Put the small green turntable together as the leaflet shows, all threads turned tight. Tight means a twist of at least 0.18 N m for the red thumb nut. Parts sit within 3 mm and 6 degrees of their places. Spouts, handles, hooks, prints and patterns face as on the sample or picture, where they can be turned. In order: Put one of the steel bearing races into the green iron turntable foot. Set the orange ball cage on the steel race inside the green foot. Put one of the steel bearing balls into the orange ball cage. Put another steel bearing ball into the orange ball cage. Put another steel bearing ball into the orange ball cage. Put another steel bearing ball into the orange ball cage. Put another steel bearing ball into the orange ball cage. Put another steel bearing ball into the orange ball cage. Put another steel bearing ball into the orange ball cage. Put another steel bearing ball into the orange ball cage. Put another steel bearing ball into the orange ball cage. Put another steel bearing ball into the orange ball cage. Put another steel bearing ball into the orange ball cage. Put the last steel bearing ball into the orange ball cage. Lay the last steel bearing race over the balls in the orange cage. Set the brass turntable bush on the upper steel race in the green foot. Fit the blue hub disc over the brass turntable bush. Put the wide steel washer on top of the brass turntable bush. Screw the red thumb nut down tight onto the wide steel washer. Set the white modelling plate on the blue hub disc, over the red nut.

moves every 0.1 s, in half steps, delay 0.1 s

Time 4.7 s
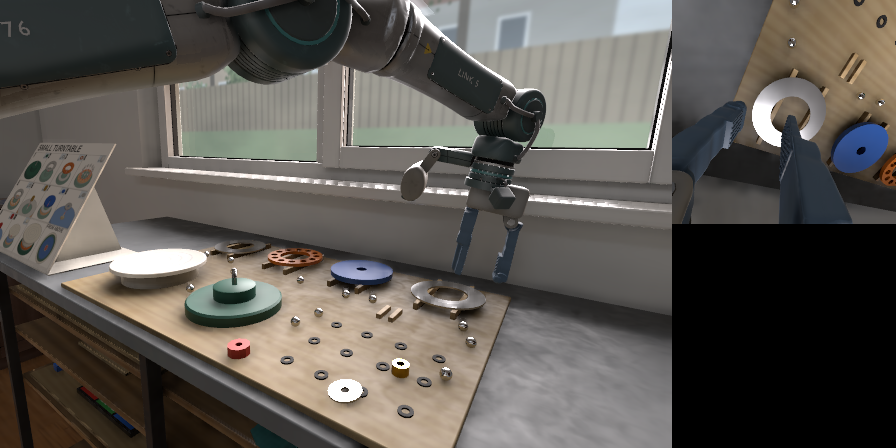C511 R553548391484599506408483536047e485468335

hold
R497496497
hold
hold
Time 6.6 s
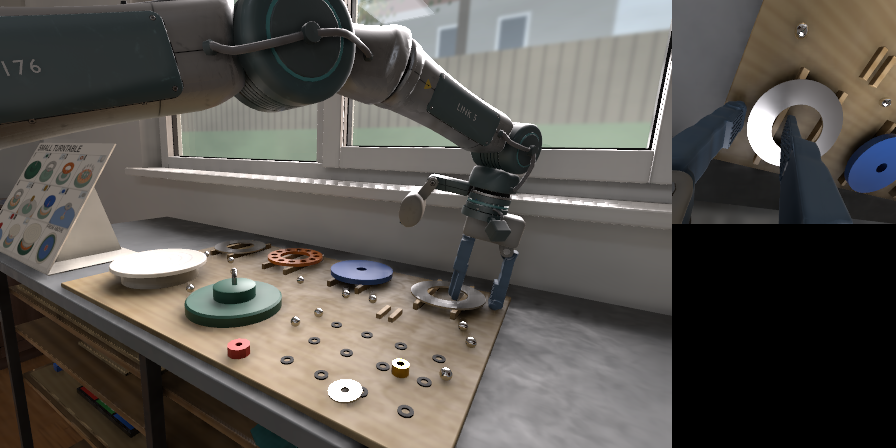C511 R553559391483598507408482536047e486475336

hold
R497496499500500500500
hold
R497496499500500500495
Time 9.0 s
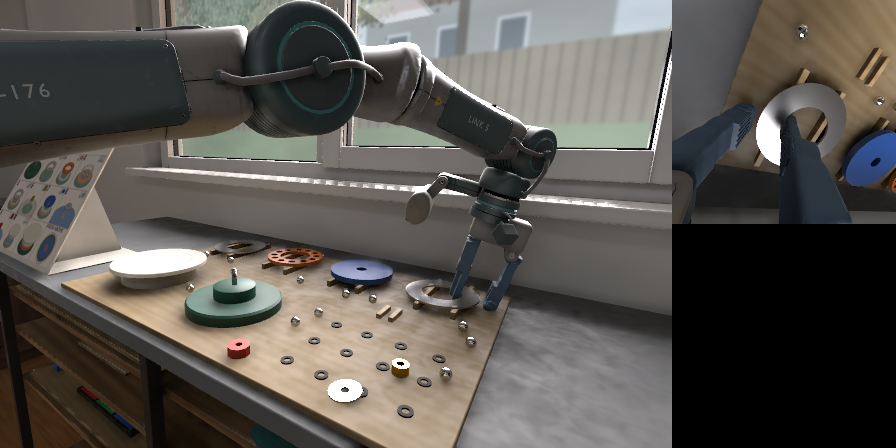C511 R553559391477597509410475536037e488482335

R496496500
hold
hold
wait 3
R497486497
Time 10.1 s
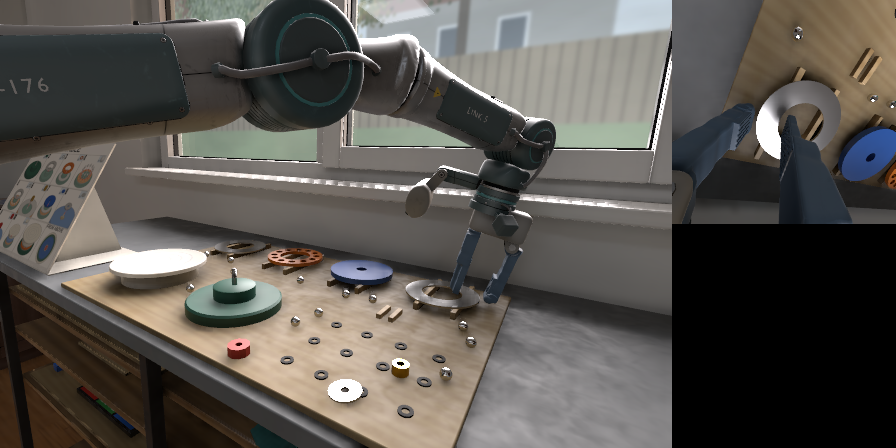C511 R553555391478597508410477536037e487478335

R497482497494500487500
hold
hold
hold
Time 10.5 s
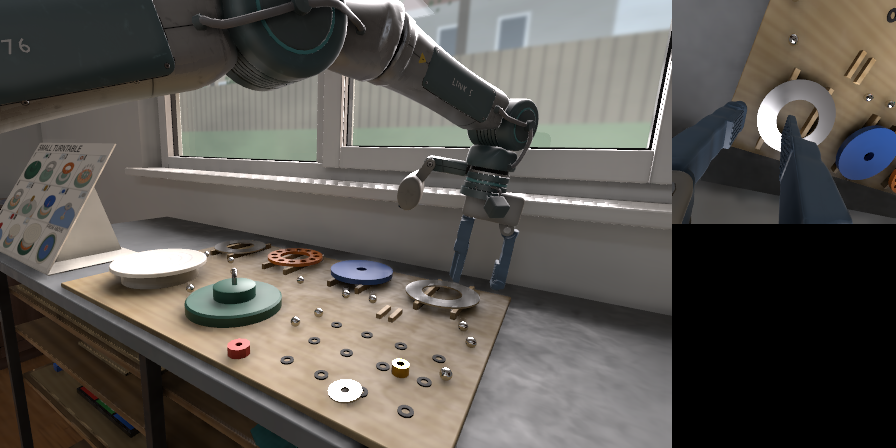C511 R553551391487599505408486536046e484470335

hold
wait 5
R496508500501500502491
R496518500502500504500
R497526499502500504500
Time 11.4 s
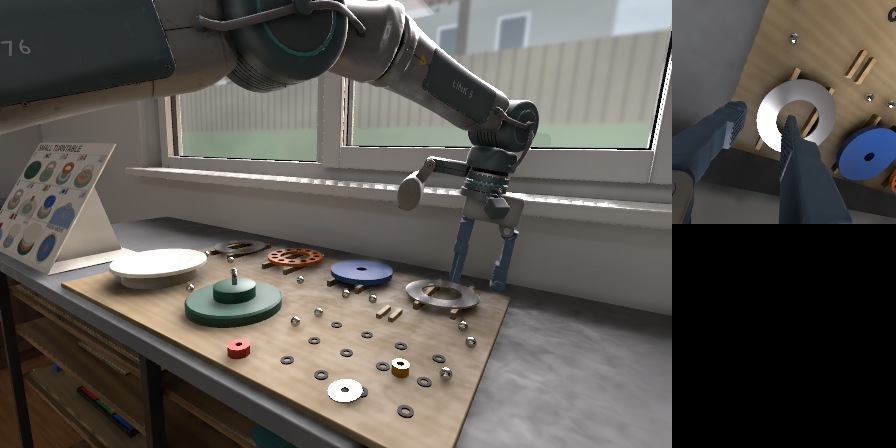C511 R553552391485599506408484536042e484470335

R497526499502500504500
R497524499
R497518497
R497506499
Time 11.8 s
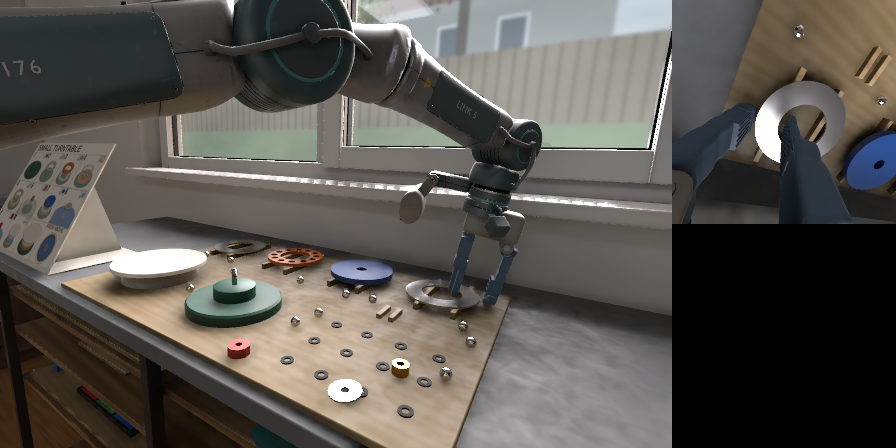C511 R553558392483598506409482536037e486475336

hold
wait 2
R497498497500500500493
R497498497501500502490
R497496497502500504500
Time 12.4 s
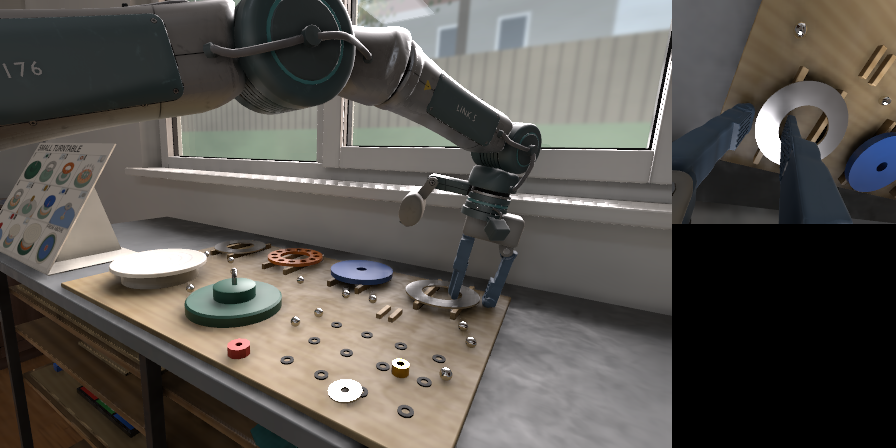C511 R553559392483598506409482536037e486476336

hold
hold
hold
R497496499502500499490
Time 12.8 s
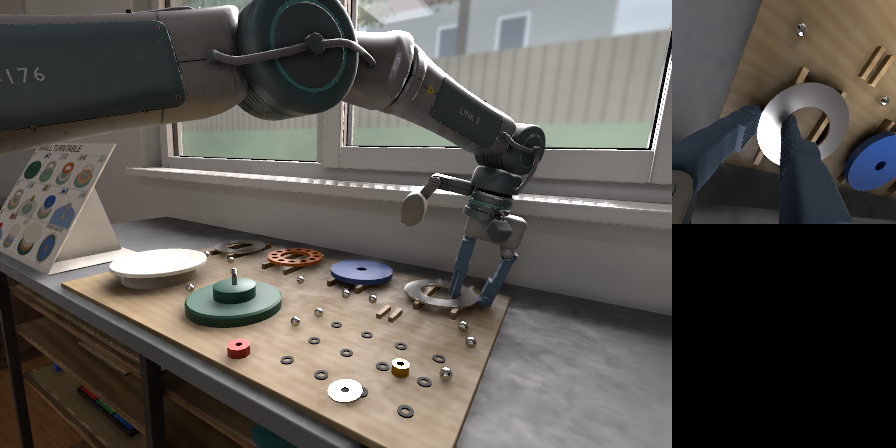C511 R553559391481598507409480536030e487477336

hold
hold
R497496497500500500500
hold
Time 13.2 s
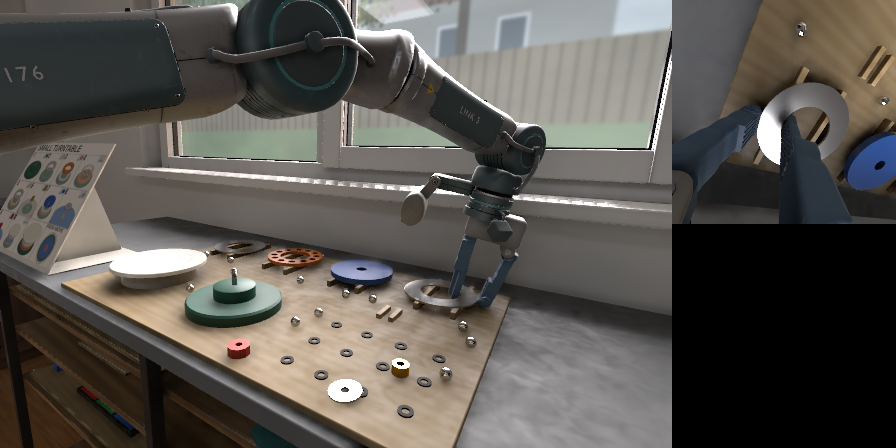C511 R553559392481598507409480536029e487477336

hold
R495484498
R488470497
R463458495
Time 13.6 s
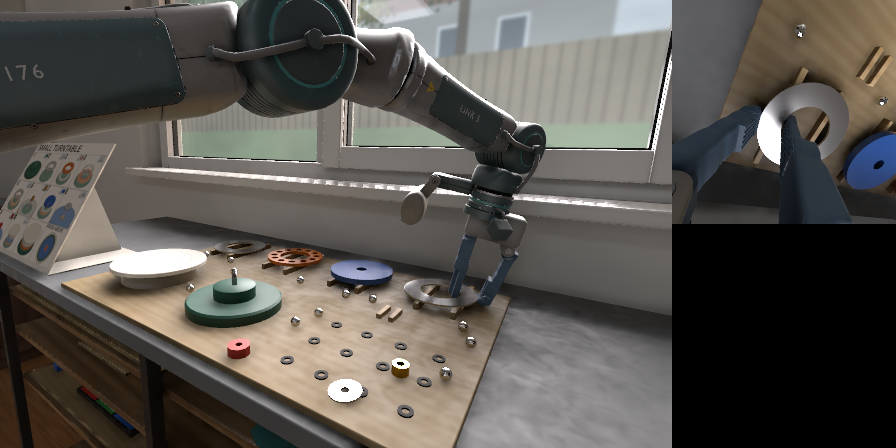C511 R553557391482598507409480536029e486476335

R432456490499500498500
R404462485
R388472483498500496500
R384480483
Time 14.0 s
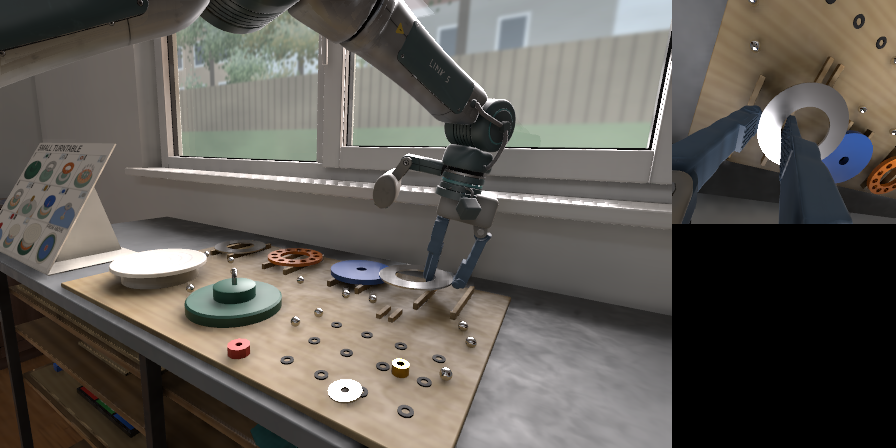C511 R539550389483598507409482536029e478456333

R382480484497498499500
R384480483497498499500
R384480482497500499500
R383480484499500498500
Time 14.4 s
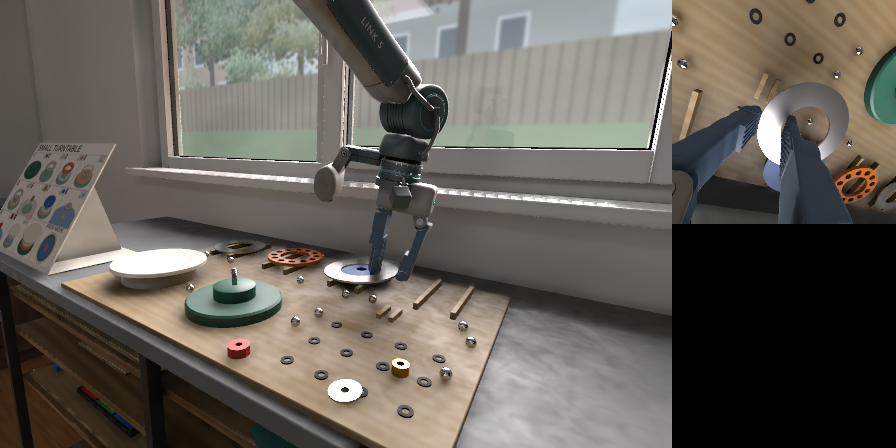C511 R515547386486599506408485536029e462436330

R385480484499500498500
R385480483
R385482483497500499500
R387482484
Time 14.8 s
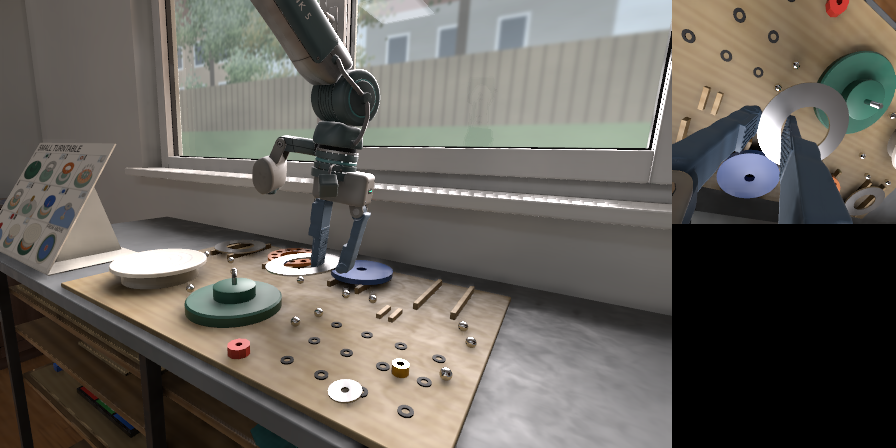C511 R491544383488599505408487536029e447424325

R392482485497500499500
R408482486
R426488490500500500500
R452496494
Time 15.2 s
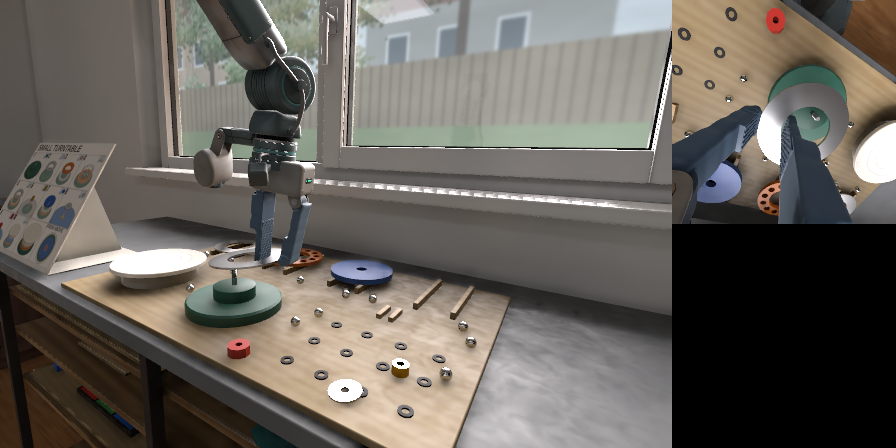C511 R471541380490599504407490536029e434416320

R474504496500500500500
R490504498
hold
hold
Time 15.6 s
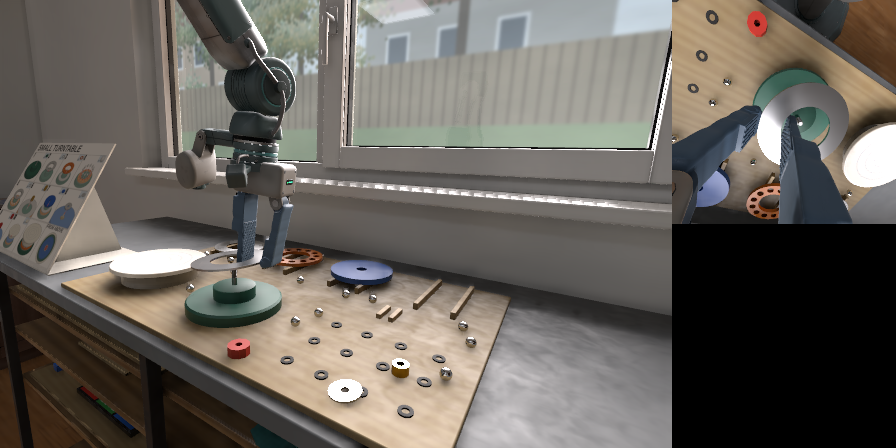C511 R466542380490599503407490537029e431414319

hold
hold
hold
R500496500
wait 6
R498508496498500496500
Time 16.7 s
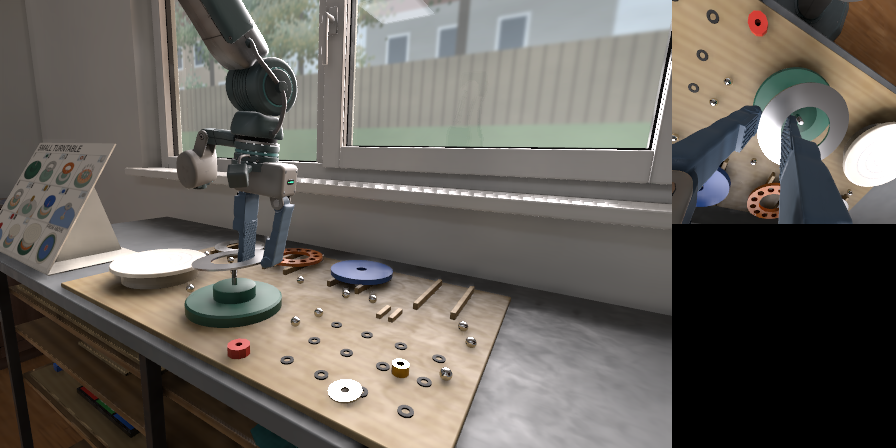C511 R466542380490599503407490537029e431414319

R500518496496500491500
R500526496495500487500
R498524494495500489500
R499522496497500493500
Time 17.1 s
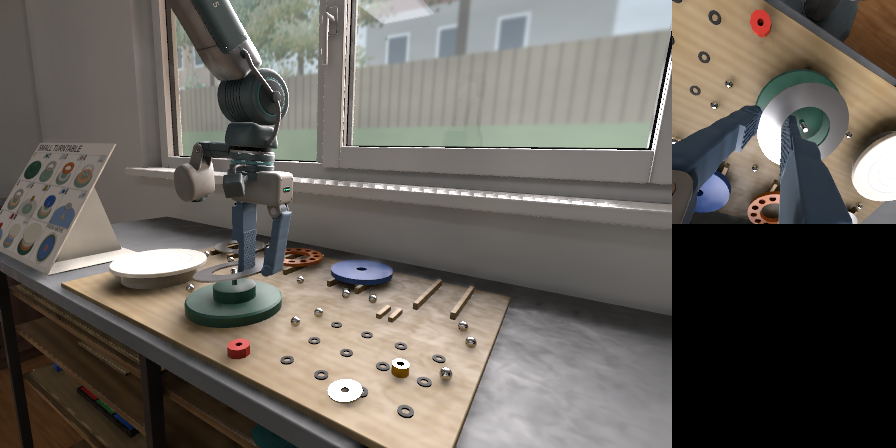C511 R467547379497600500407497537029e431415321

R499518498
R499516498
R499512498
R497506499
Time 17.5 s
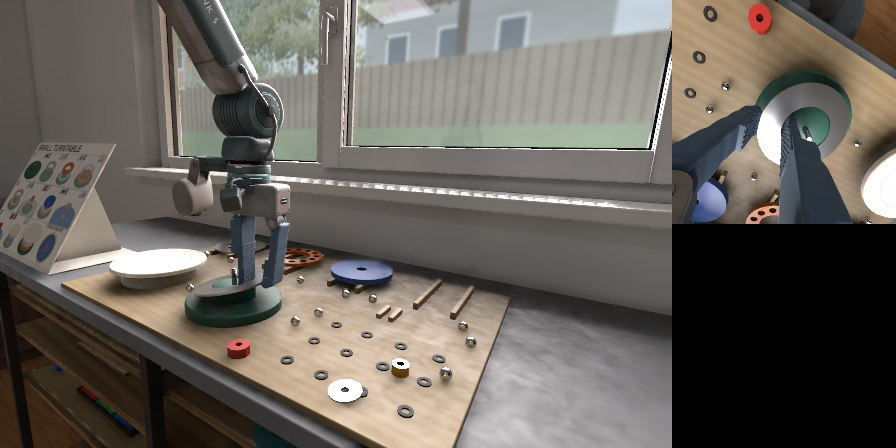C511 R467551379499600499407499537029e431416324

hold
hold
R499498498500500500506
hold
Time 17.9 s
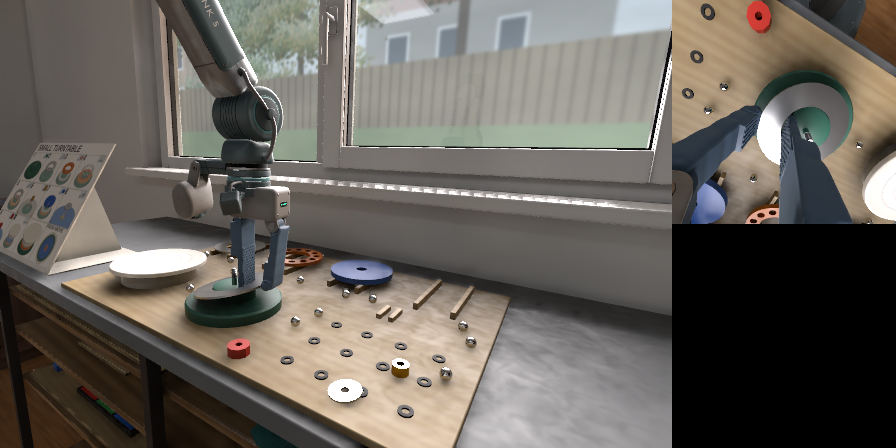C511 R467552379499600500407499537029e432417325

R499498498500500500510
hold
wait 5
R497498499500500500495
hold
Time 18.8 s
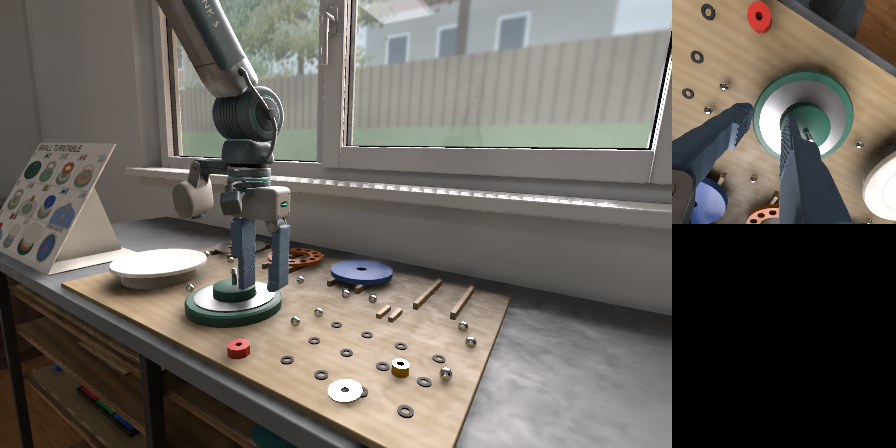C511 R467552379499600500407499537039e432417325

hold
hold
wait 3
R499486498
R499470498
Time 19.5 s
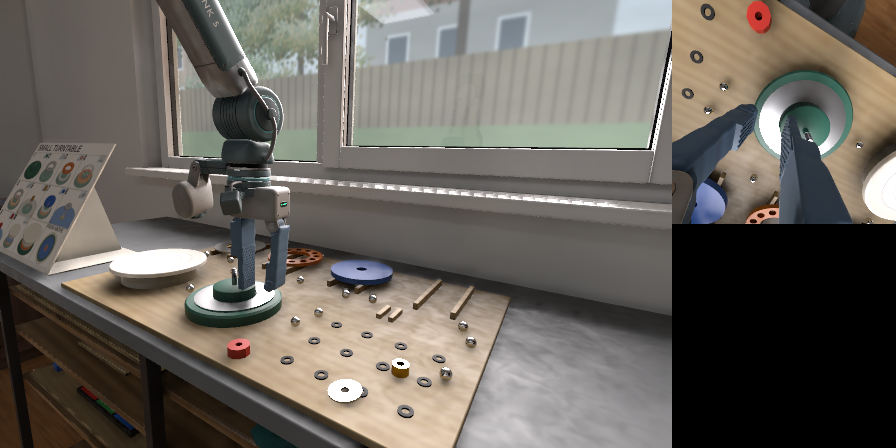C511 R467552379499600499407499537034e432417325

R499440503
R501424514500496500504
R512438547501492504500
R523470581503488507500
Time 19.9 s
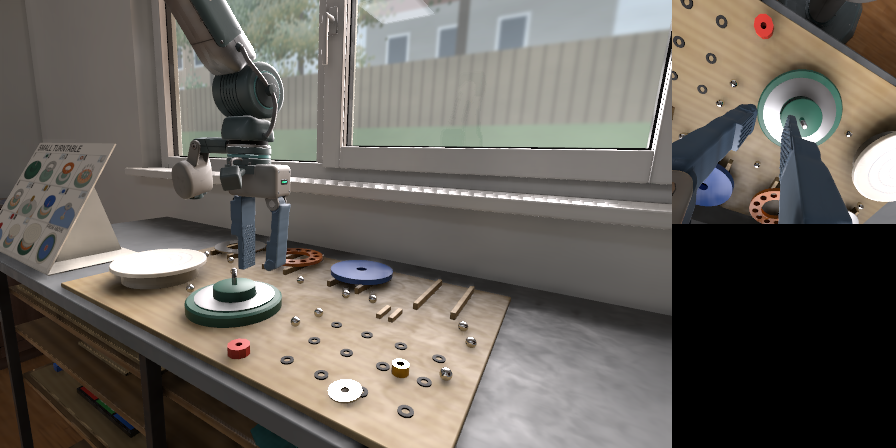C511 R467541380499600500407499536034e428414320

R530498604503484509500
R529512608504484511500
R527518607504484511500
R528518606505484509500
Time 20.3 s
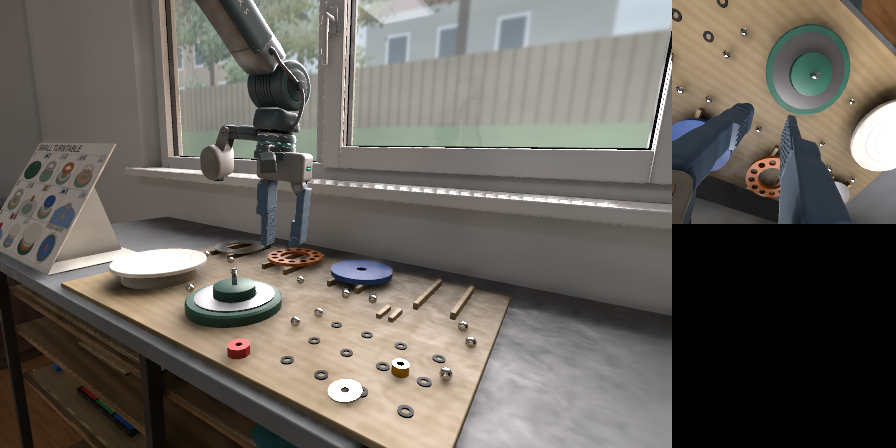C511 R472539399493600501404493526038e435421331

R528518606504484509500
R529518606504484509500
R528518605504484509500
R526516599504484509500
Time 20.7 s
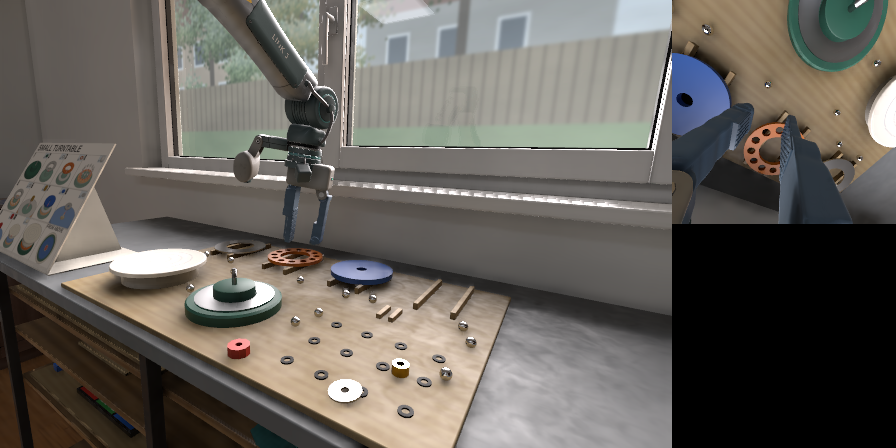C511 R478543421485599501402485515038e444437347

R521516582503488508500
R516518561503490506500
R508518535
R503516516
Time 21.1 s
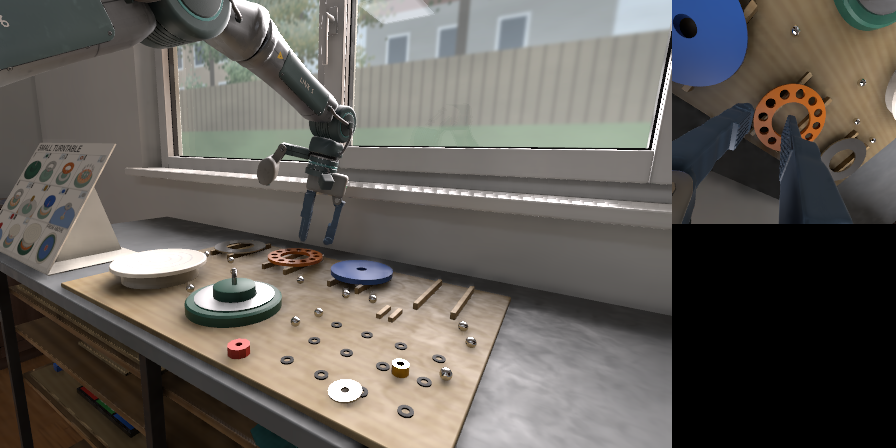C511 R483547439479598500402479505038e450456359

R498508502
hold
R498498498
hold
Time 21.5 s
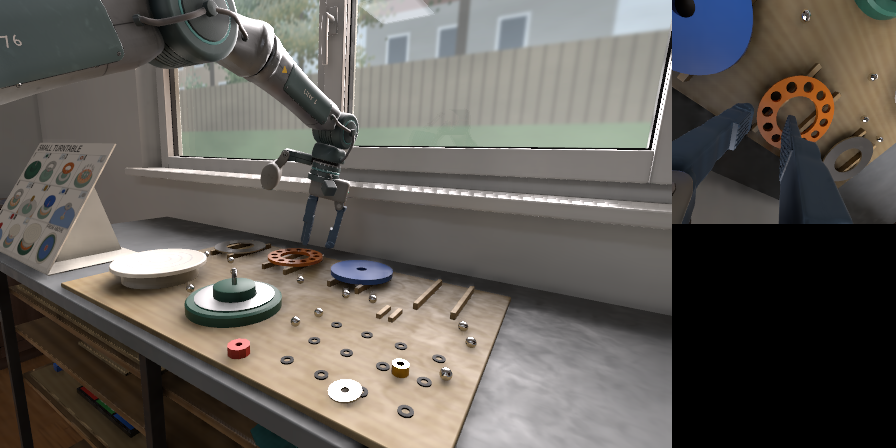C511 R484550441478598501402478505038e451460361

hold
hold
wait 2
R498508496
R497518494
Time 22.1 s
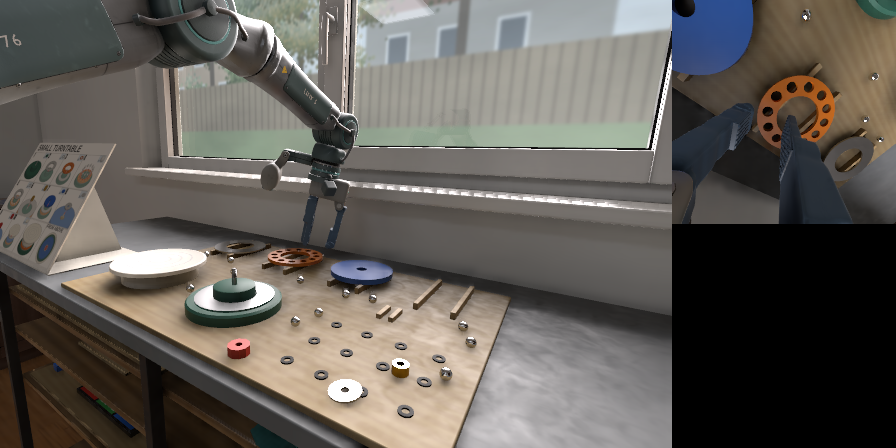C511 R484550441479598501402479505038e451460361

R495526492
R495526494
R498524496
R498518496
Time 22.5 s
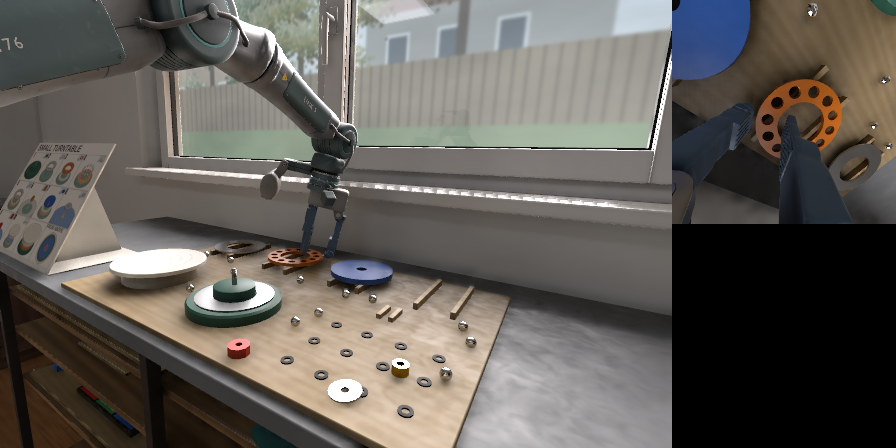C511 R483555440479598501402479505038e451461361

R498510498
hold
hold
hold
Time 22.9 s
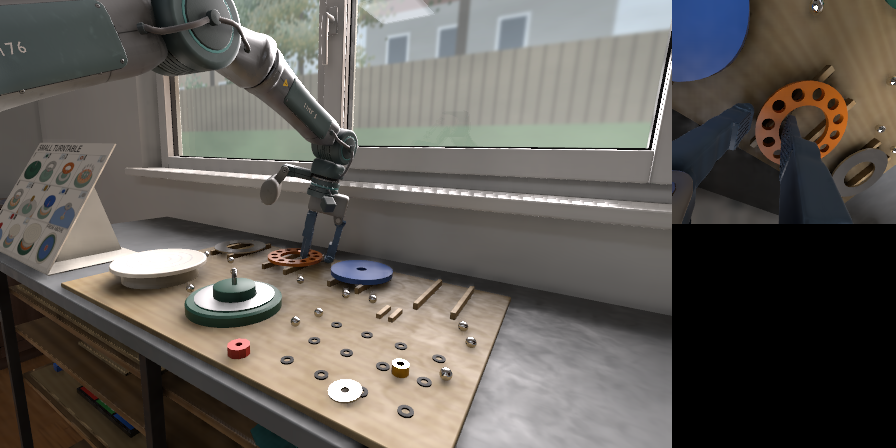C511 R483558440479598501402479505038e452462362

R498496498500500500481
hold
hold
hold
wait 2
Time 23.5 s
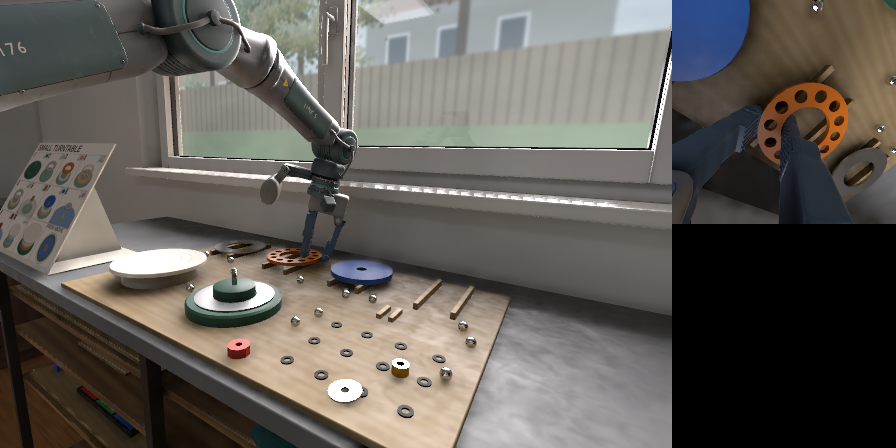C511 R483558440478598501402478505029e452462362

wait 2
R498486496
R497472490
R489458467
R481456439500500498500
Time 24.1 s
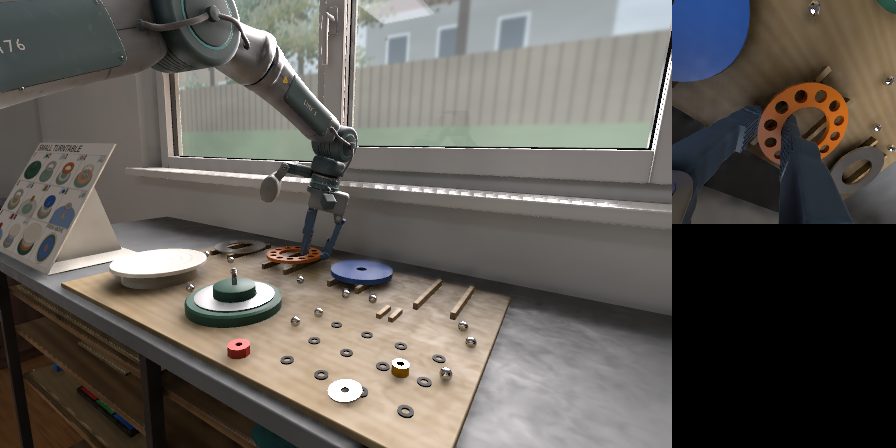C511 R483556440479598501402479505028e451460361

R474460412
R471468398500498496500
R469474392
R467476392498500496500
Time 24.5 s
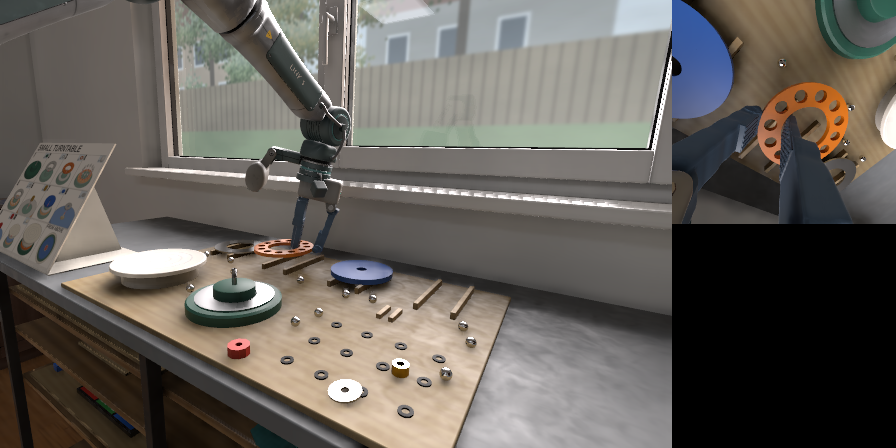C511 R479548424480598502402480504028e447442350

R468476390
R468476392498500498500
R470476394498500498500
R470478400498500496500
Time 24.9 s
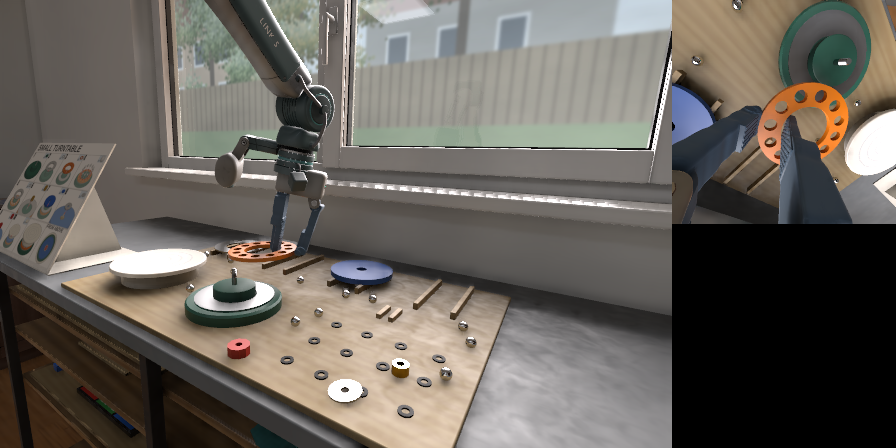C511 R473544402483598502402483504028e440426335

R473480414
R479486433
R489496457
R494504476
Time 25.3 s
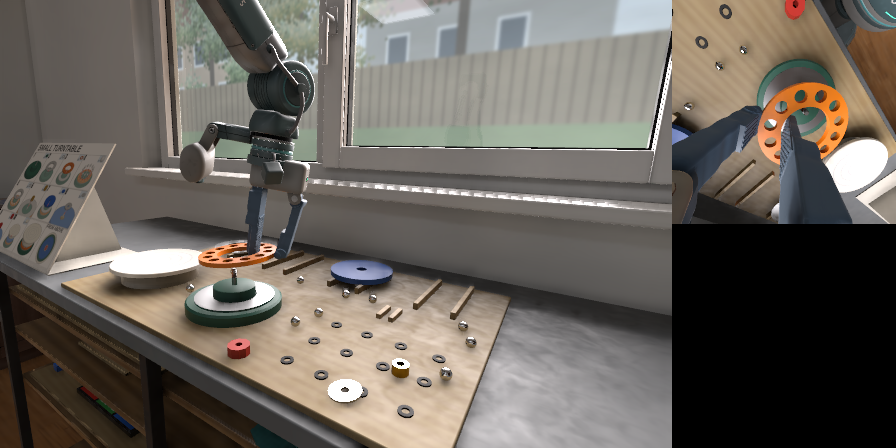C511 R468540384485599501401485505028e434417323

R495504490500500498500
hold
hold
hold
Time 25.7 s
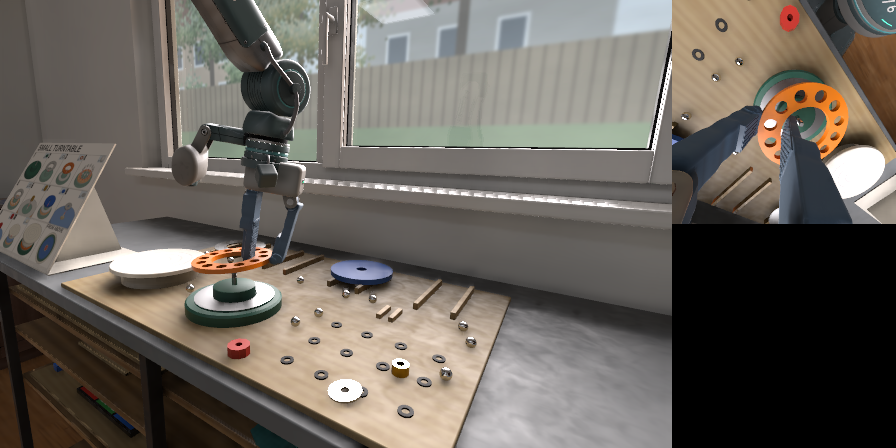C511 R467541381485599501401485505028e433416321

hold
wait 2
R498508500500498496500
R498520500499496492500
R496530500499496490500
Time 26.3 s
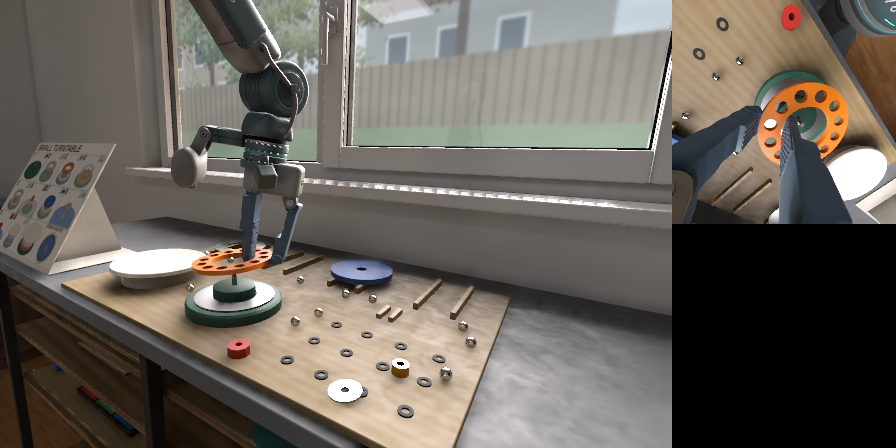C511 R467543381487599501401487504028e433416322

R498530500499498490500
R498524500500498494500
R498520498
R498516498
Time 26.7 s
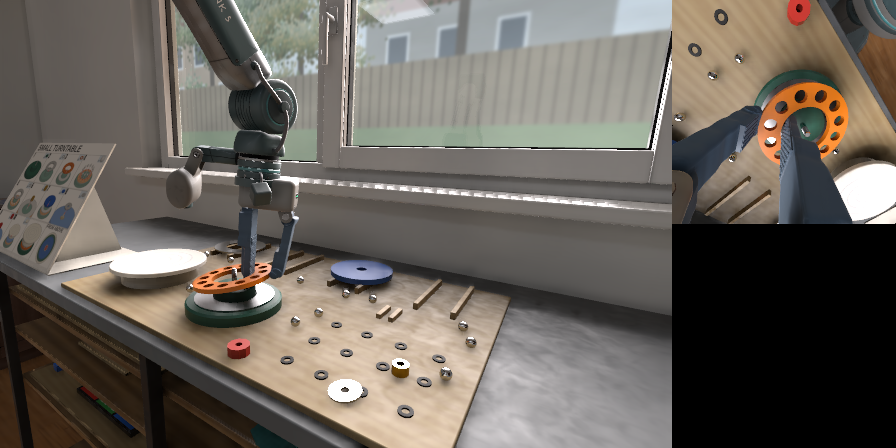C511 R467549381492600500400492502028e433417325

R500514498
hold
R498500498
hold
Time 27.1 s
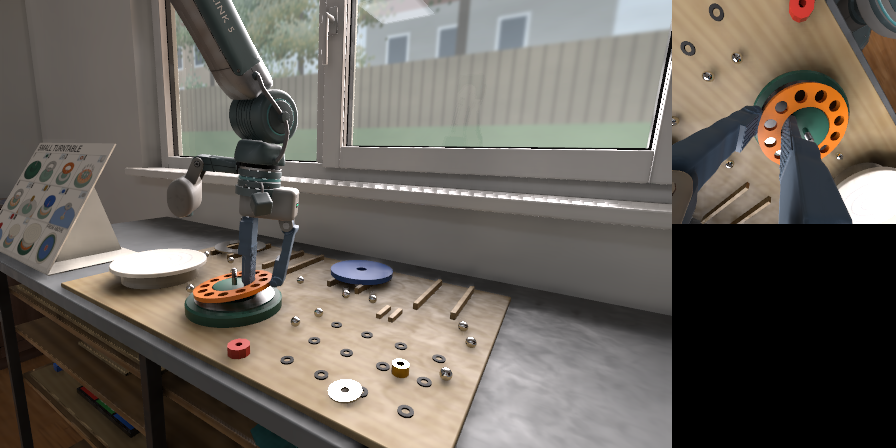C511 R467551381492600500400492502028e435418326

R498498500
R498498500500500498507
hold
R498498498502500500510
hold
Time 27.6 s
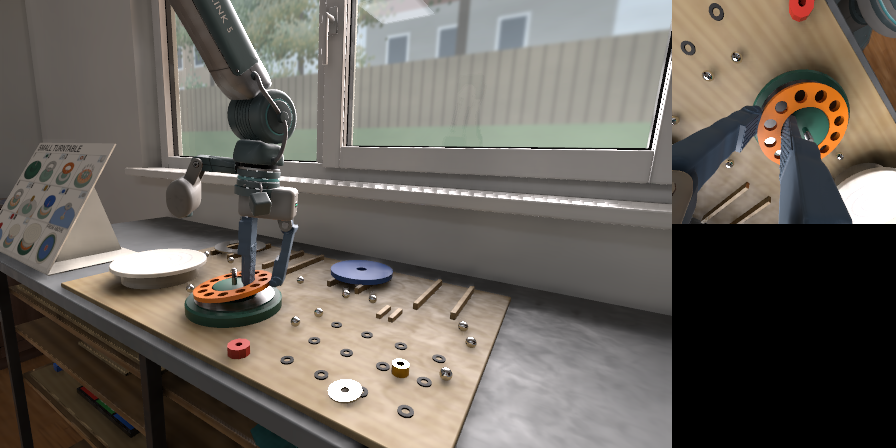C511 R467552381493600500400493502029e434418326

R500496498500500500500
hold
R498498500
R498498498500500500491
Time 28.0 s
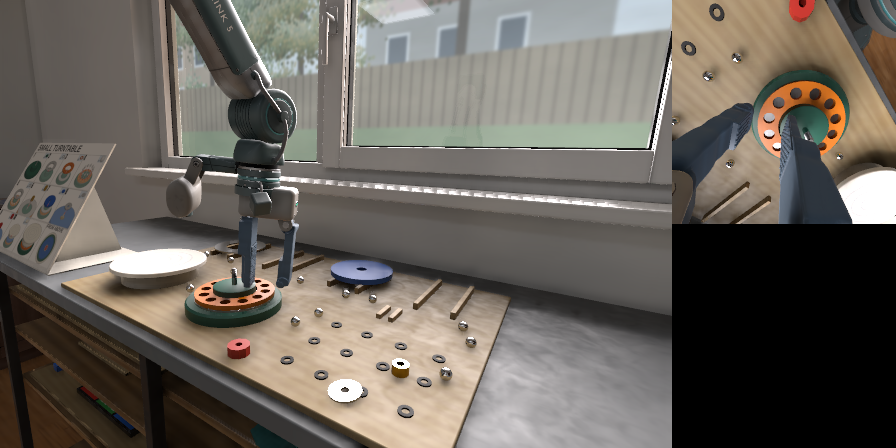C511 R467551381493600500400493502039e434418326

R498498498
hold
R498498500500500500504
hold
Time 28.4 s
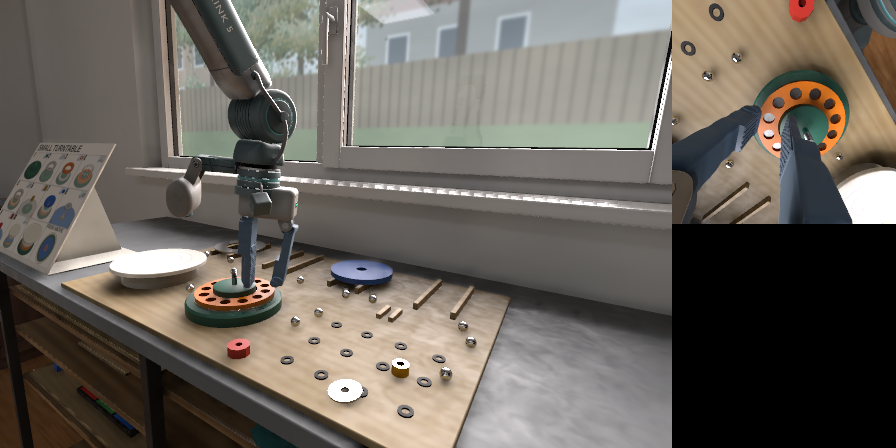C511 R467552381493600500400493502030e434418326

hold
hold
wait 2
R498484498
R498468498
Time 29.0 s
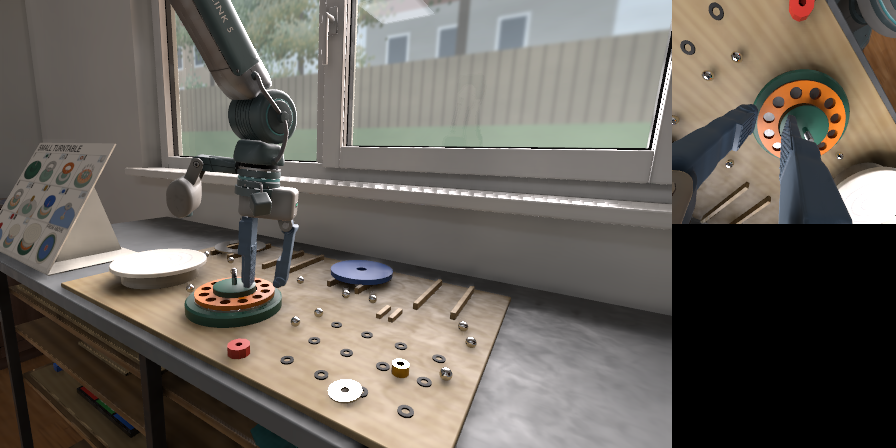C511 R467552381492600500400492502034e434418326

R496440500500498500500
R492424506500490500488
R477438527500468502500
R462468548500446504500
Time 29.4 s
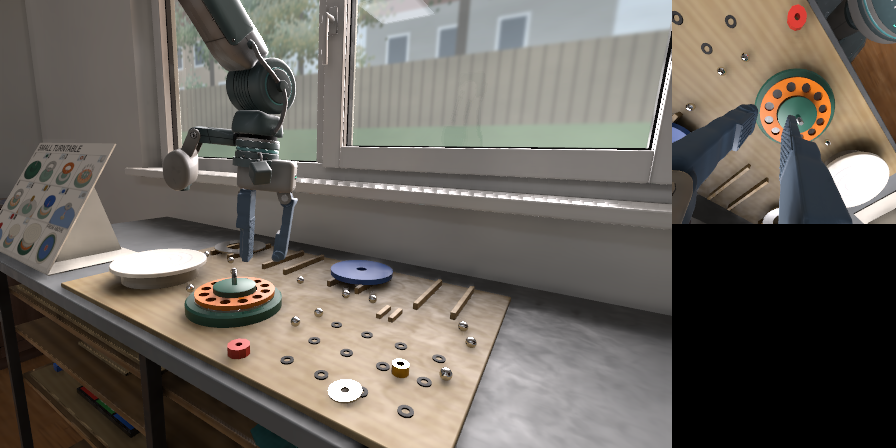C511 R466539382492600500400492497031e431415321

R454498561498434506500
R453510561497430508500
R453516559496430507500
R452516559498430505500
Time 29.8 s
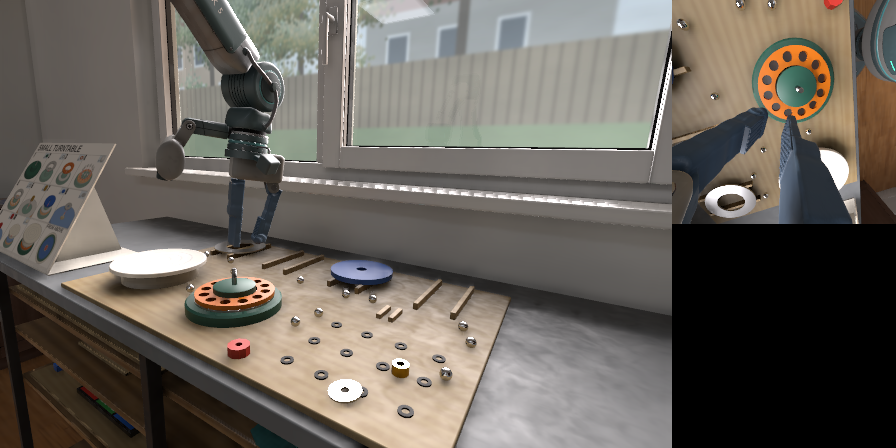C511 R457539395489599494413488452022e429418328

R452516560497430505500
R453516560496430505500
R454516562496432504500
R456516561495432504500
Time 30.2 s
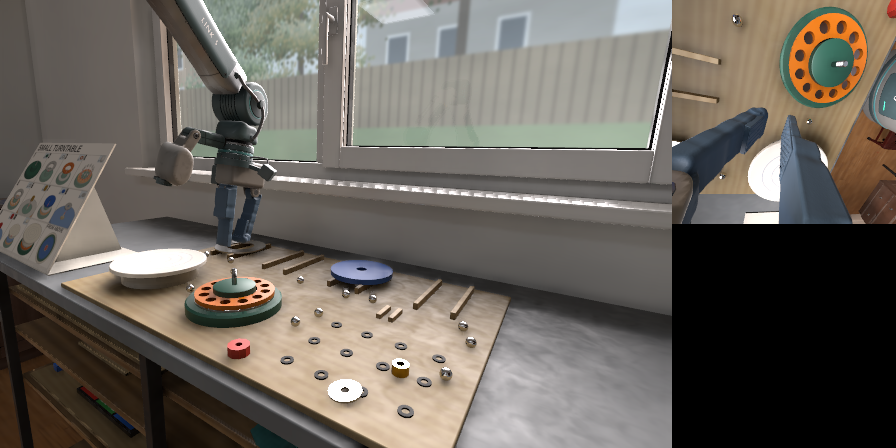C511 R448543407491599486448483416022e427425341

R455514561495430503500
R456514560494430502500
R455516561494430502500
R457516561496430499500
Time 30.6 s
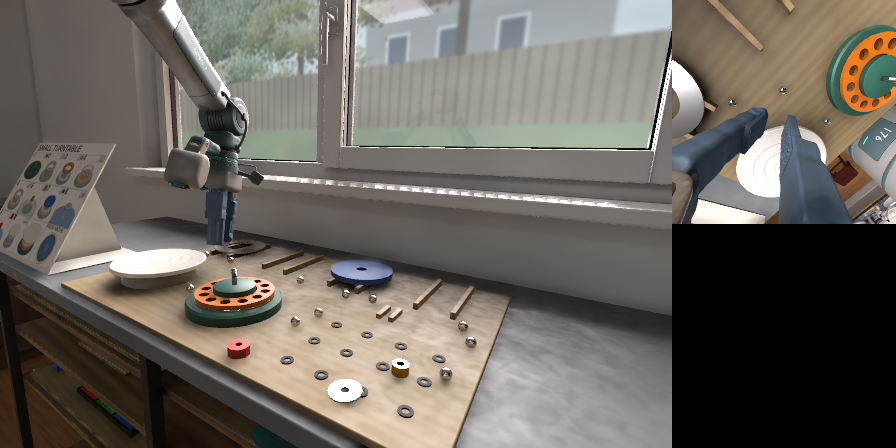C511 R438546420498598478495478403022e422433353

R458516561496430498500
R458514560496432498500
R460516561495434497500
R461514556495438496500
